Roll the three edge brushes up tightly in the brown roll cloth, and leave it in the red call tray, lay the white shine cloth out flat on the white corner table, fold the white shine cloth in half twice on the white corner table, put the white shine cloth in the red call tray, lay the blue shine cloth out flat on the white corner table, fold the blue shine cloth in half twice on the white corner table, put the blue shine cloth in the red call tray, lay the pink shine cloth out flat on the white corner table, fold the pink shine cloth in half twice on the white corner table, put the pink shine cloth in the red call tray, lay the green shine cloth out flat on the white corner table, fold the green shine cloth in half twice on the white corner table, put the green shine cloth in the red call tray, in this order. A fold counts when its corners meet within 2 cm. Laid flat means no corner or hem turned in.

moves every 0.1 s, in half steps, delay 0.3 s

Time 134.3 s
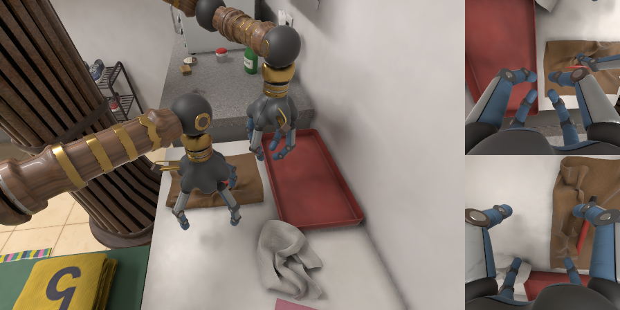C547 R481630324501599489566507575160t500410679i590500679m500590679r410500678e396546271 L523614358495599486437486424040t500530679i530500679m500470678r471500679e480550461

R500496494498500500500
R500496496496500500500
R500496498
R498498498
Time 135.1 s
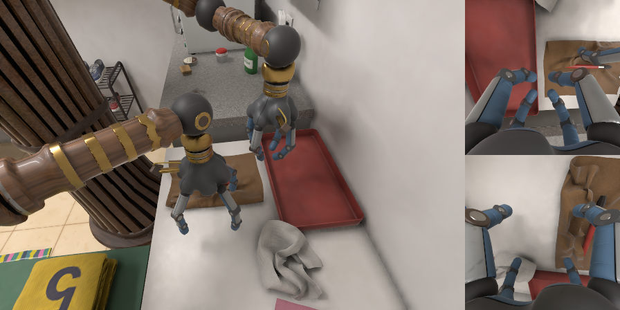C547 R481629321501599486566510575160t500410679i590500679m500590679r410500678e396544271 L523614358495599486437486424040t500530679i530500679m500470678r471500679e480550461

R493502535
R491502541
R492502547500498498500
R490502549
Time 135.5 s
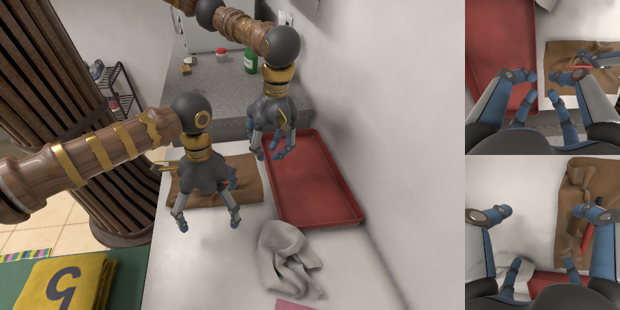C547 R480630324501599486566510575160t500410679i590500679m500590679r410500678e397546272 L523614357495599486437486424040t500530679i530500679m500470678r471500679e480550461

R490504545500498500500
R491506539e519504517
R495506533
R496506522
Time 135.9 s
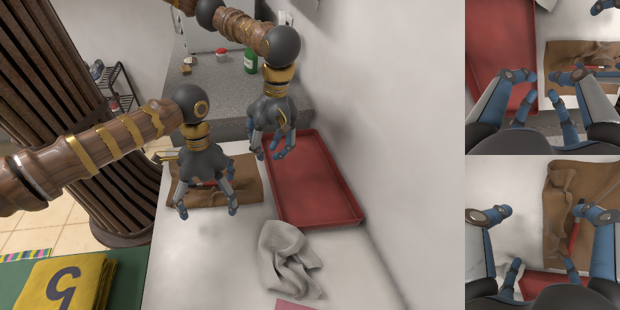C547 R479630333502599486565510575160t500410679i590500679m500590679r410500678e400548276 L523614358495599486437486424040t500530679i530500679m500470678r471500679e480550461

R495508514
R497512508
R498516506
R498520504
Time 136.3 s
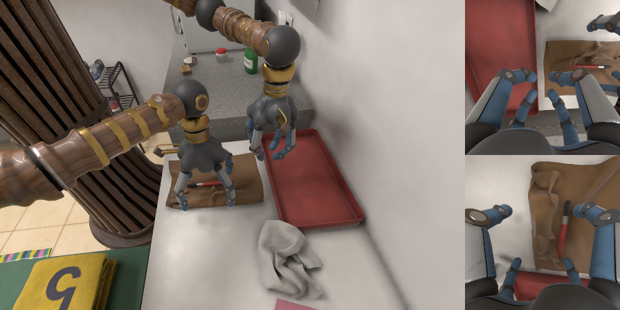C547 R478632339502599486565510575160t500410679i590500679m500590679r410500678e402549278 L523614358495599486437486424040t500530679i530500679m500470678r471500679e480550461

R498520504
R498518504
R498514504
R498508502
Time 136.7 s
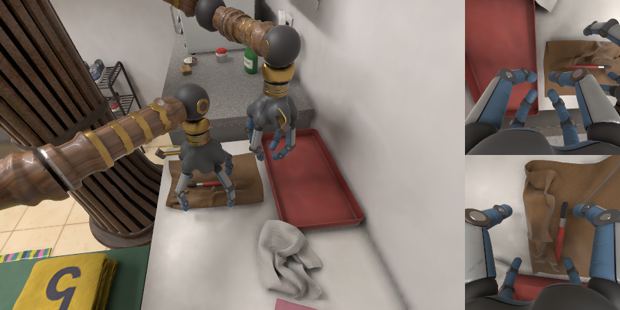C547 R478637340501599486565510575160t500410679i590500679m500590679r410500678e402551279 L523614358495599486437486424040t500530679i530500679m500470678r471500679e480550461

R498504500
R498500498
R496498496500502500500
R496498496500504498500
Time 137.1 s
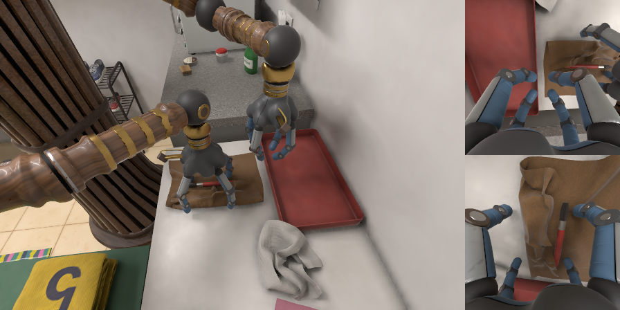C547 R478639341502599486565510576160t500410679i590500679m500590679r410500678e402553280 L523614358495599486437486424040t500530679i530500679m500470678r471500679e480550461

R496498496500506498500
R498498494500506500500
R497498492500506500500
R495500492500506498500
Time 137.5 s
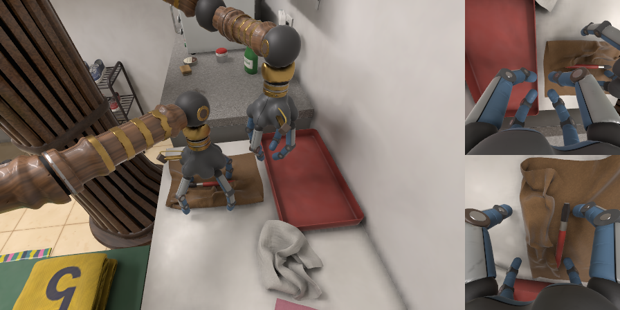C547 R477640340502599486567509574160t500410679i590500679m500590679r410500678e400553279 L523614358495599486437486424040t500530679i530500679m500470678r471500679e480550461

R496498494500506498500
R496498494500506500500
R496498494500506500500
R498500494500506498500
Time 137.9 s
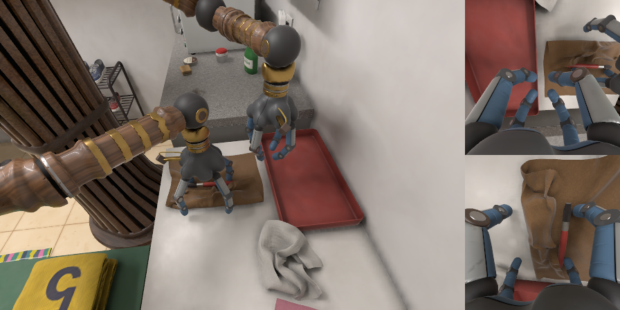C547 R477640338502599486570509571160t500410679i590500679m500590679r410500678e399554279 L523614358495599486437486424040t500530679i530500679m500470678r471500679e480550461

R498498496
R496498500500502500500
hold
hold
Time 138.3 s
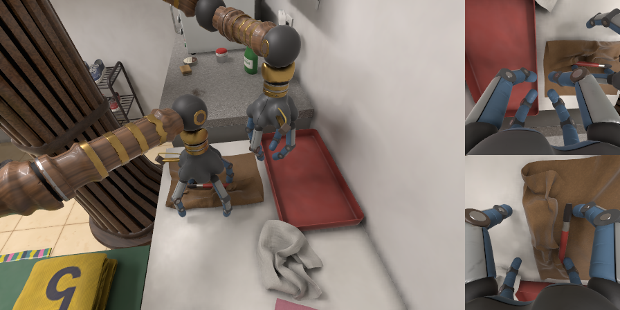C547 R476640336502599486573508568160t500410679i590500679m500590679r410500678e397554278 L523614358495599486437486424040t500530679i530500679m500470678r471500679e480550461

hold
R500498500
R500498498
R500498496500498500500
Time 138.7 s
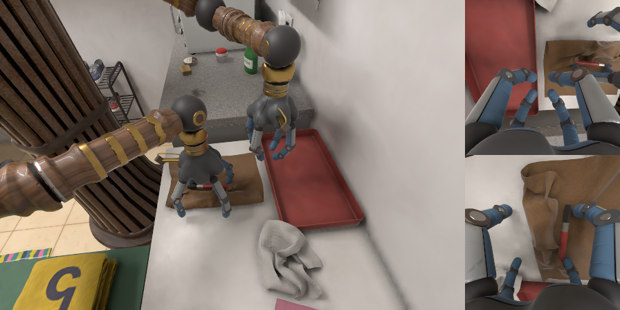C547 R476640336502599486574508567160t500410679i590500679m500590679r410500678e397554278 L523614358495599486437486424040t500530679i530500679m500470678r471500679e480550461

R500500494
R500500494500498500500
R500498494
R500498494500498500500
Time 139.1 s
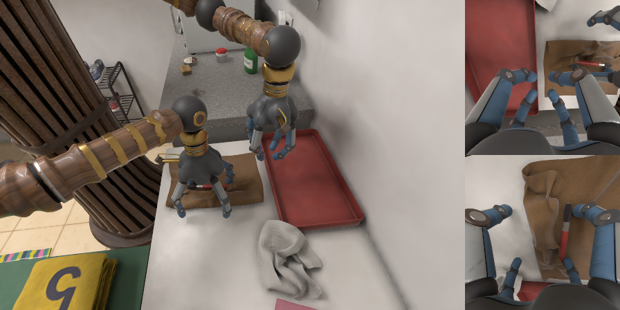C547 R476640335502599486573508568160t500410679i590500679m500590679r410500678e397554278 L523614358495599486437486424040t500530679i530500679m500470678r471500679e480550461

R500498494
R500498496500498502500
R502498496500496502500
R502498496
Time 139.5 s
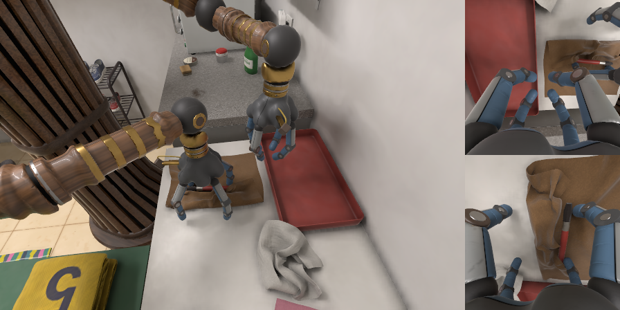C547 R477640334502599486572508569160t500410679i590500679m500590679r410500678e396554277 L523614358495599486437486424040t500530679i530500679m500470678r471500679e480550461

R500498496498498500500
R500498496498496500500
R502498498500496500500
R502498498500496500500e508490499
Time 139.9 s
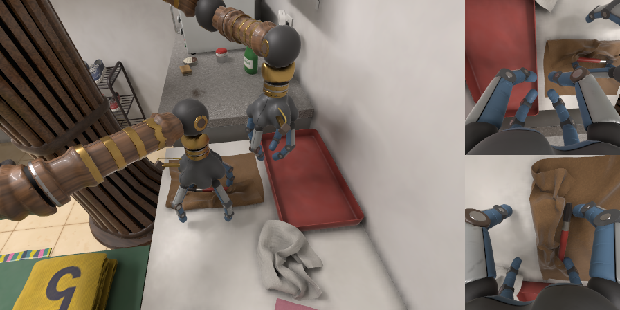C547 R477640333501599487571509570160t500410679i590500679m500590679r410500678e397553277 L523614358495599486437486424040t500530679i530500679m500470678r471500679e480550461

R502498498500496500500
R502498498500496500500
R500500498500496500500
R500498498500496500500
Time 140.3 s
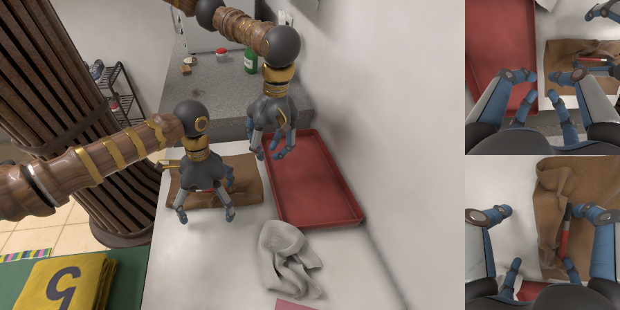C547 R478640332501599486568509573160t500410679i590500679m500590679r410500678e398551276 L523614358495599486437486424040t500530679i530500679m500470678r471500679e480550461

hold
hold
hold
hold
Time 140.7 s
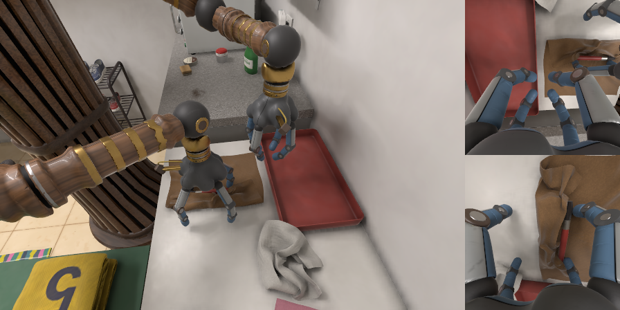C547 R478640331502599486566509575160t500410679i590500679m500590679r410500678e397551276 L523614358495599486437486424040t500530679i530500679m500470678r471500679e480550461

hold
hold
hold
R500500500
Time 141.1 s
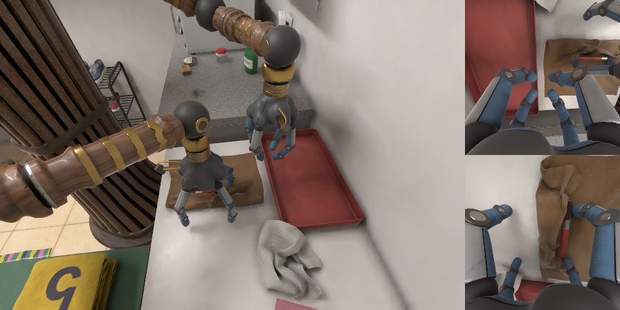C547 R478640331502599486566509575160t500410679i590500679m500590679r410500678e397551276 L523614358495599486437486424040t500530679i530500679m500470678r471500679e480550461

R500500498
R500498496
R500498496
R500498496
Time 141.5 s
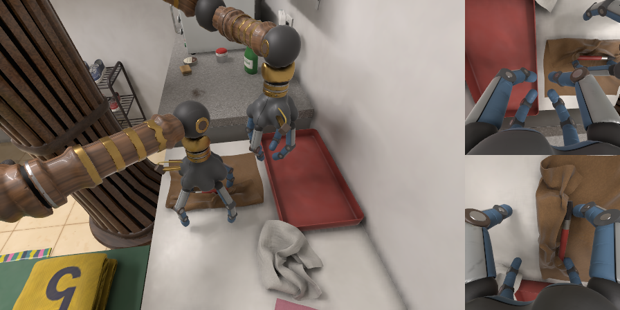C547 R478640331502599486566509575160t500410679i590500679m500590679r410500678e397551276 L523614358495599486437486424040t500530679i530500679m500470678r471500679e480550461

R500498494498498500500
R502498494
R502498496
R500498496
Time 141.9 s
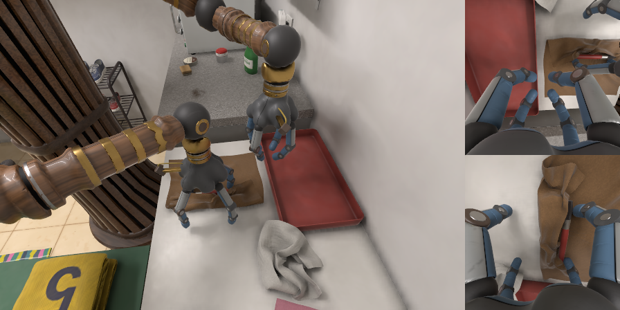C547 R479640329502599486566509575160t500410679i590500679m500590679r410500678e397550275 L523614358495599486437486424040t500530679i530500679m500470678r471500679e480550461

R500498496
R500498496
hold
hold
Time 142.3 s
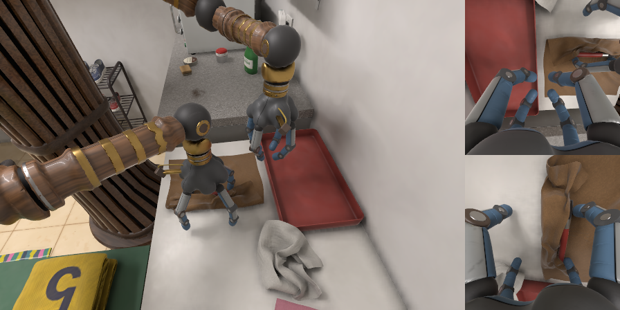C547 R479640328502599486565510575160t500410679i590500679m500590679r410500678e397550275 L523614358495599486437486424040t500530679i530500679m500470678r471500679e480550461

hold
hold
hold
R498492504t500506500i493500500m500494500r507500500
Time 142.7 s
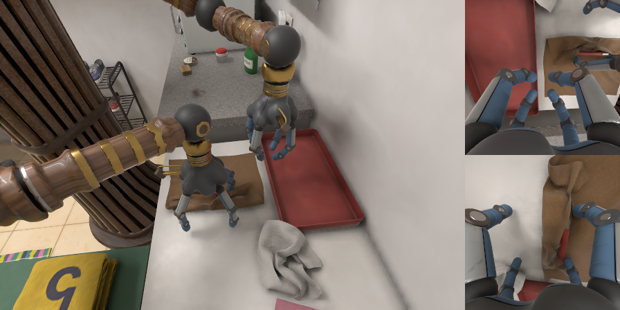C547 R479640327502599486565510575160t500410679i590500679m500590679r410500678e397550275 L523614358495599486437486424040t500530679i530500679m500470678r471500679e480550461

R497486508t500512500i488500500m500488500r512500500
R497480512i487500500m500488500r513500500
R497478514500498502500t500507499i494500500m500495500r506500500
R499478512t500504499i495500500m500495500r505500500
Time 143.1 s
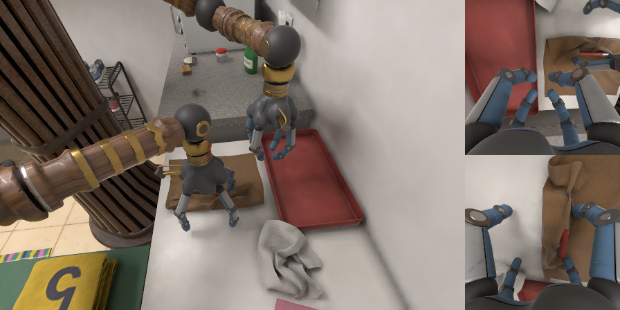C547 R479639328502599486565510575154t500414679i586500678m500587679r413500678e397550275 L523614358495599486437486424040t500530679i530500679m500470678r471500679e480550461

R499482508t500499500i499500500m500499500r501500500
R498486502t500497501i491500500m500491500r509500500
R500490494t500498500i499500500m500498500r502500500
R501492486t500501500i498500500m500498500r502500500
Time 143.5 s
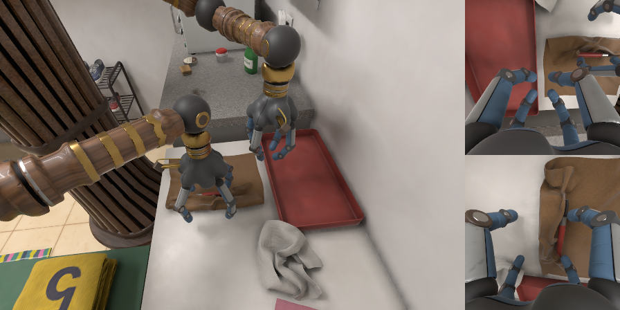C547 R479635330501599486564510576135t500424678i577500678m500578679r423500678e398548275 L523614358495599486437486424040t500530679i530500679m500470678r471500679e480550461

R503494482t500509500i493500500m500492500r507500500
R502494480t500502500i502500500m500501500r498500500
R502494480t500502500
R503496484i505500500
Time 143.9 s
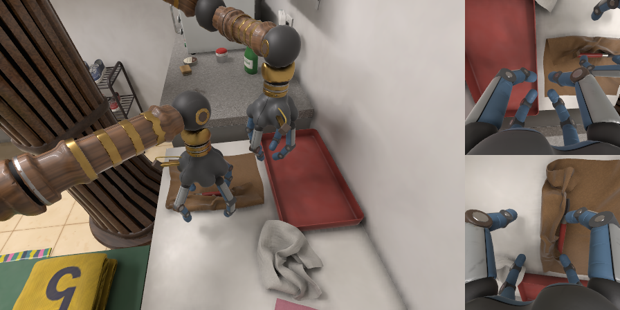C547 R479633328501599486565510576132t500422679i573500679m500574679r427500678e398547273 L523614358495599486437486424040t500530679i530500679m500470678r471500679e480550461

R501498488
R500500494
R500504498e504496500
R498510498
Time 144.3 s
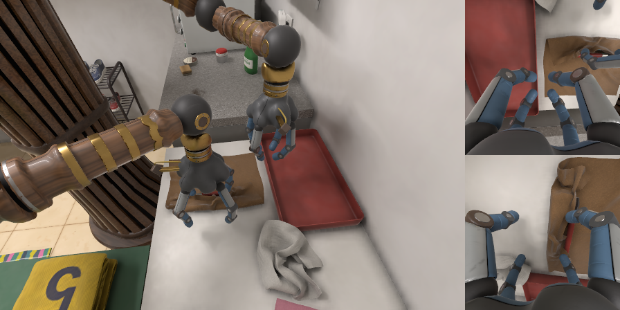C547 R480632324501599486565510576129t500425679i574500679m500574679r426500678e396546272 L523614358495599486437486424040t500530679i530500679m500470678r471500679e480550461

R498512498
R498514500
R498514500
R498512500
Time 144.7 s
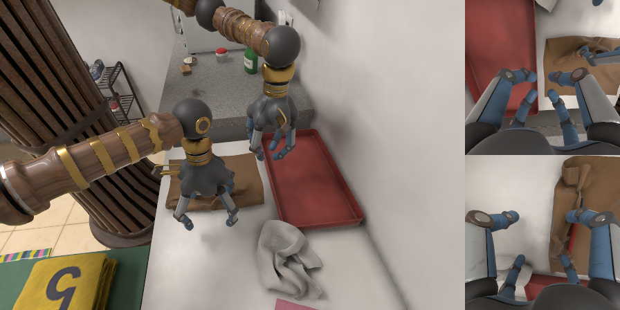C547 R480634322501599486565510576130t500425679i574500679m500575679r425500678e396546272 L523614358495599486437486424040t500530679i530500679m500470678r471500679e480550461

R498508500
hold
R500502502
hold
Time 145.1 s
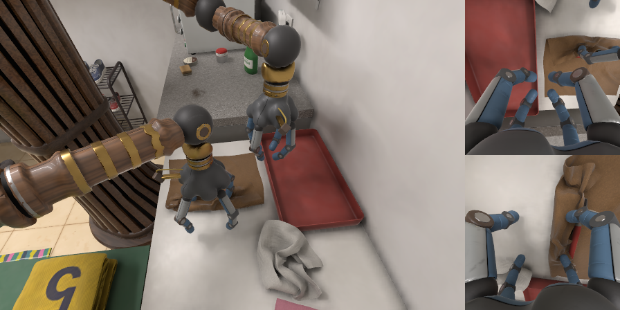C547 R480637322501599486565510576130t500425679i574500679m500575679r425500678e396548273 L523614358495599486437486424040t500530679i530500679m500470678r471500679e480550461

hold
Ri501501501
hold
hold
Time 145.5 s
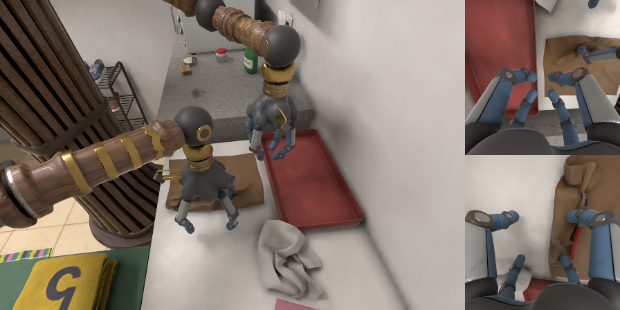C547 R480637322501599486564510576130t500425679i575500678m500575679r425500678e396548273 L523614358495599486437486424040t500530679i530500679m500470678r471500679e480550461

hold
hold
Ri500500501
Rm499500501
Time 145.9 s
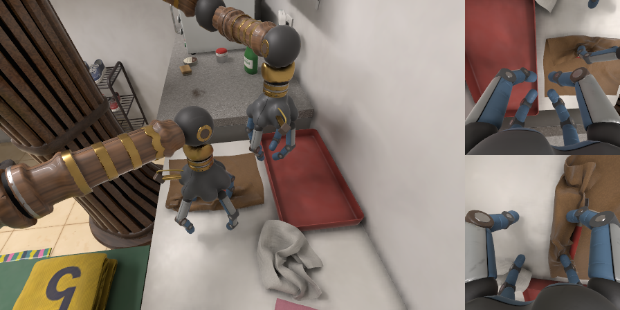C547 R480637322500599487564510576130t500425679i575500679m500575679r425500678e396548273 L523614358495599486437486424040t500530679i530500679m500470678r471500679e480550461

Rt500496500i504500500m499504500r496500500
R498502502t500491500i511501500m499511500r490500500
R498502504t500486500i519501500m499519500r485500501
R496500506t500486500i522500499m500518499r486500500
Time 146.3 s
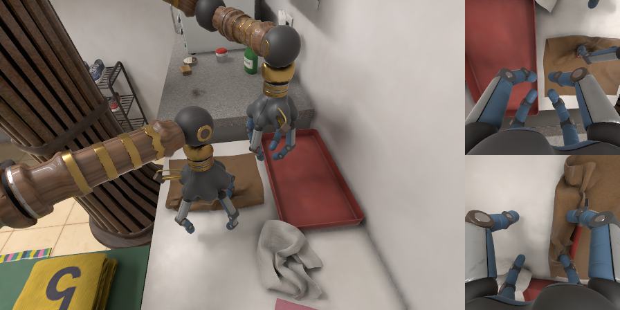C547 R480637322500599487564510576130t500425679i575500679m500575679r425500678e396548273 L523614358495599486437486424040t500530679i530500679m500470678r471500679e480550461

R496502506i518499499m500509500
R496502506i511499499m500501500
R497498508500500496500i504499499
R497496508i495500500 L498498502
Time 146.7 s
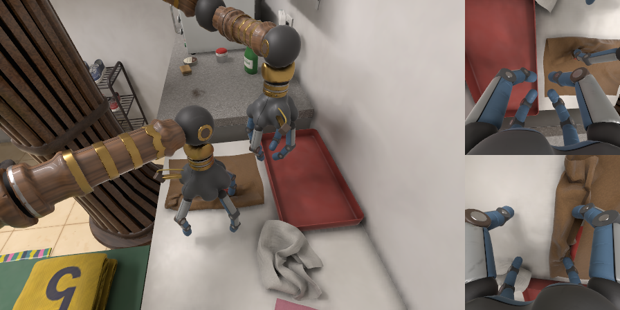C547 R480637323500599487565510576164t500410679i595501679m500593679r410500679e396548273 L523614358495599486437486424040t500530679i530500679m500470678r471500679e480550461

R499496508i492500500
R499498508i493500501
R499498510
R497498510
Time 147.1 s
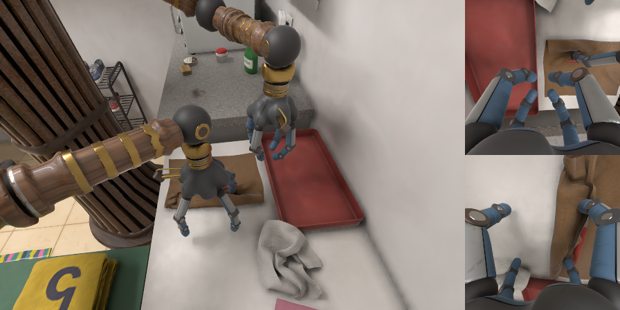C547 R480637324502599486565509576166t500408679i598500678m500593679r408500679e396548273 L523614358495599486437486424040t500530679i530500679m500470678r471500679e480550461

R497498510i499500500
R497498510
R499498510
R499498512
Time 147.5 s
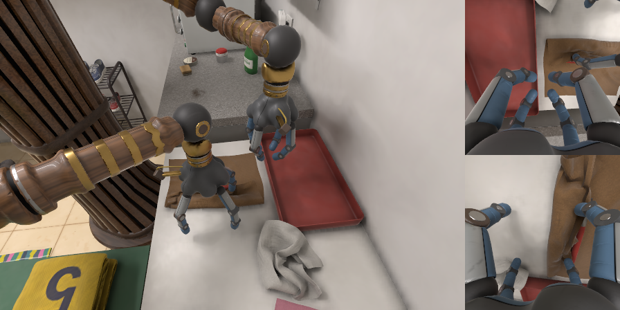C547 R480637326502599486565509576166t500407679i593500679m500593679r408500679e396549274 L523614358495599486437486424040t500530679i530500679m500470678r471500679e480550461

R497500514
R497500514
R497500514
R497500514
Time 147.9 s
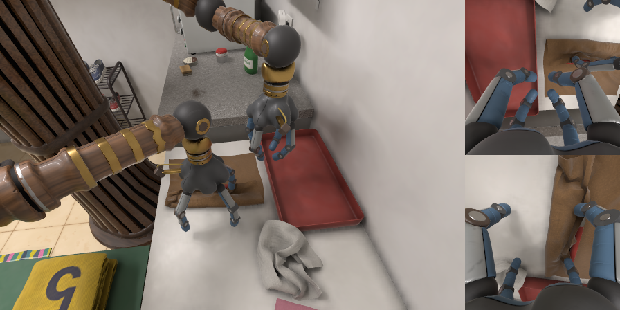C547 R480637328502599486565509576166t500408679i592500679m500593679r408500679e397549274 L523614358495599486437486424040t500530679i530500679m500470678r471500679e480550461

R497500514
R497500512
R497502512
R497502514
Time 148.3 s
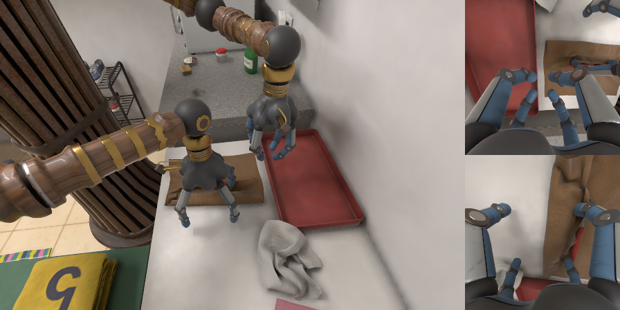C547 R479638331502599486565509576165t500408679i592500679m500593679r408500679e398550276 L523614358495599486437486424040t500530679i530500679m500470678r471500679e480550461

R497502514
R497502514e513498507
R497502512
R499502510
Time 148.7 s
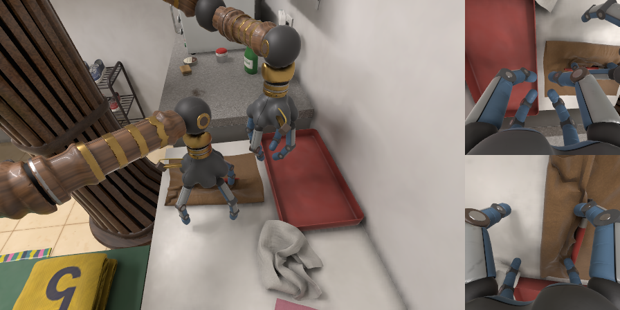C547 R479638333502599486565509576165t500408679i592500679m500593679r408500679e399551277 L523614358495599486437486424040t500530679i530500679m500470678r471500679e480550461

R499504510
R497504510
hold
R498500504
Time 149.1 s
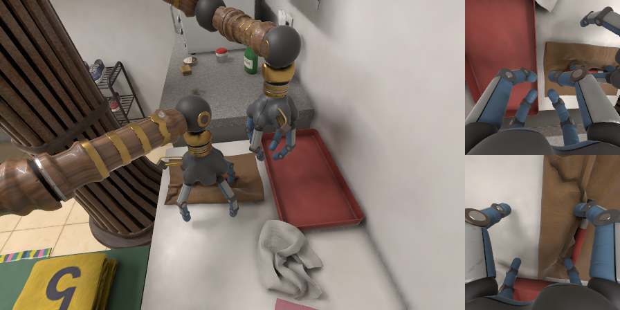C547 R479639335502599486565509576165t500408679i592500679m500593679r408500679e400551278 L523614358495599486437486424040t500530679i530500679m500470678r471500679e480550461

hold
R498498502
hold
hold
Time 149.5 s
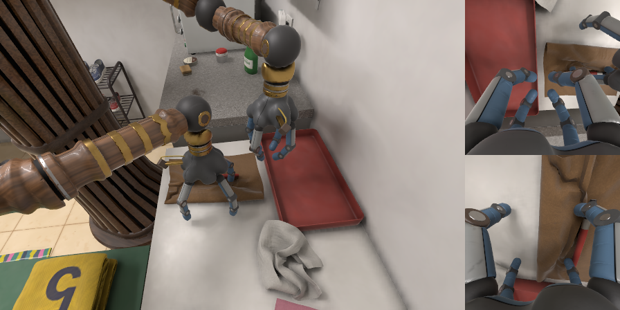C547 R479640336502599486565509576165t500408679i592500679m500593679r408500679e400552278 L523614358495599486437486424040t500530679i530500679m500470678r471500679e480550461

hold
hold
hold
hold
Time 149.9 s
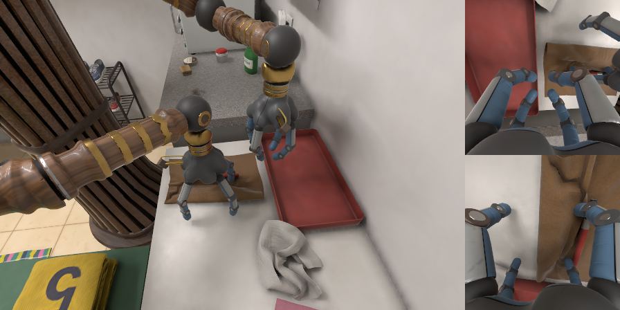C547 R479640336502599486565509576165t500408679i592500679m500593679r408500679e400552278 L523614358495599486437486424040t500530679i530500679m500470678r471500679e480550461

hold
hold
R498498498
R498498496500502500500
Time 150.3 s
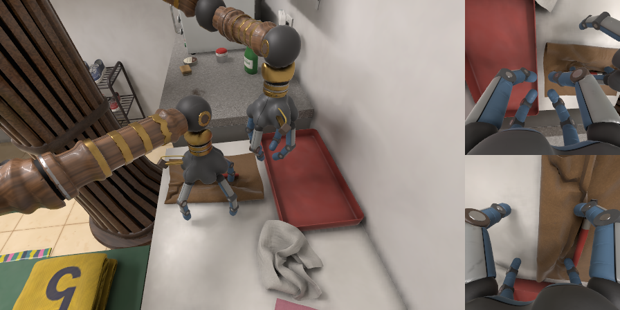C547 R479640336502599486565509576165t500408679i592500679m500593679r408500679e400552278 L523614358495599486437486424040t500530679i530500679m500470678r471500679e480550461

R498498494
R497498492
R499498490
R499498490498502500500
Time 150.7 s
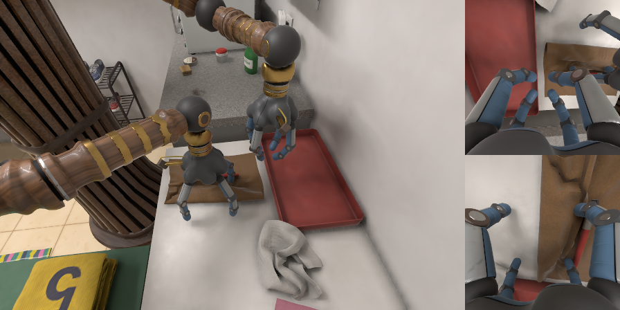C547 R479640336502599486565509575165t500408679i592500679m500593679r408500679e400552278 L523614358495599486437486424040t500530679i530500679m500470678r471500679e480550461

R497498490
R497498488
R499498488
R499498488500502500500
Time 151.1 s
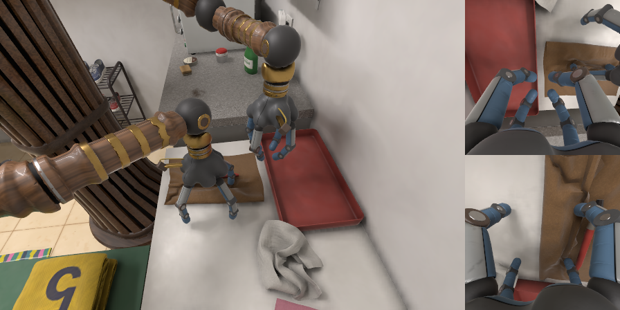C547 R479640333501599486566510574165t500408679i592500679m500593679r408500679e399551277 L523614358495599486437486424040t500530679i530500679m500470678r471500679e480550461

R499498488
R499498488
R499498488
R499496488
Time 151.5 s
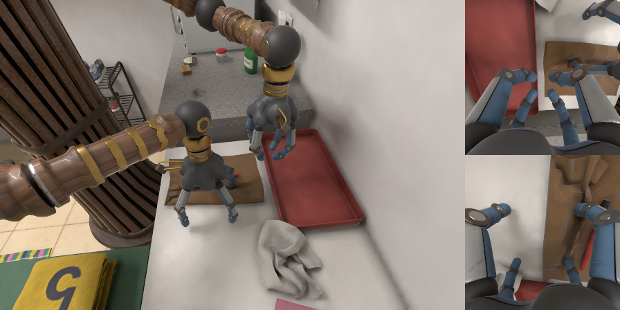C547 R479640330501599486567510574165t500408679i592500679m500593679r408500679e398551276 L523614358495599486437486424040t500530679i530500679m500470678r471500679e480550461

R499496490
R499494490
R499494492
R499494492
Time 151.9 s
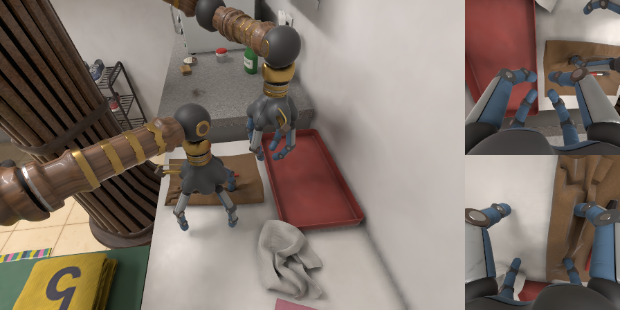C547 R479640327501599486567510574165t500408679i592500679m500593679r408500679e396550275 L523614358495599486437486424040t500530679i530500679m500470678r471500679e480550461

R499494492
R499492490
R499492490
R499494492
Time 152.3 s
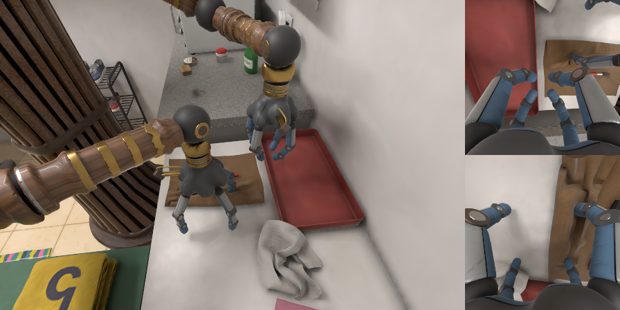C547 R479639325501599486567510574165t500408679i592500679m500593679r408500679e396550274 L523614358495599486437486424040t500530679i530500679m500470678r471500679e480550461

R499496492
R499496492
R499494490
R499496490
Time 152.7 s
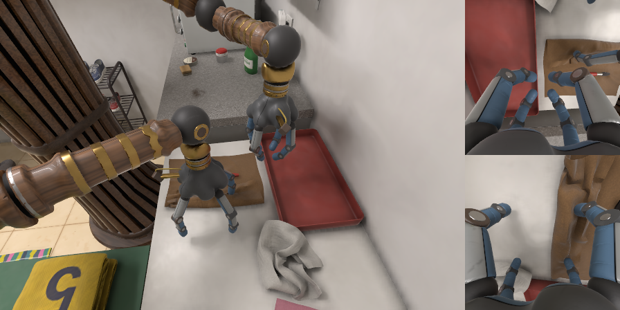C547 R479638323501599486567510574165t500408679i592500679m500593679r408500679e395549273 L523614357495599486437486424040t500530679i530500679m500470678r471500679e480550461

R499496490e504492498
R499496490
R501498490
R501498492
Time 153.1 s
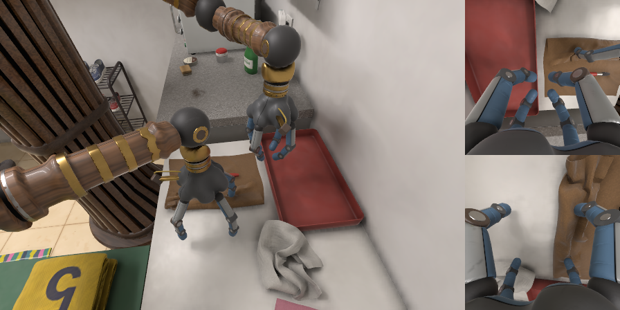C547 R479637320501599486567510574166t500408679i592500679m500593679r408500679e394548271 L523614357495599486437486424040t500530679i530500679m500470678r471500679e480550461

R500498494
hold
R498500502m501499500
hold
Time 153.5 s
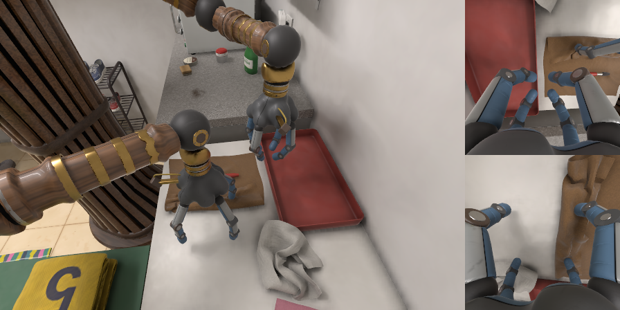C547 R480637318501599486567510574165t500408679i593500679m500593679r408500679e393547271 L523614358495599486437486424040t500530679i530500679m500470678r471500679e480550461

Ri499500500
hold
hold
R500500500
